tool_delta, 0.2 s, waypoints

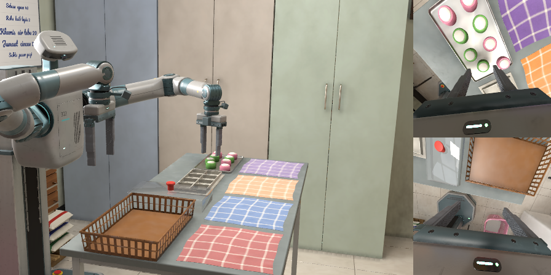R -321 367 1409, 0 100 0, -20 0 -98, 128. L 26 491 1990, 0 100 0, 81 0 -59, 65. Base. Camera 569, 0 21 98, 100 -2 0

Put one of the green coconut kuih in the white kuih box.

L500500500
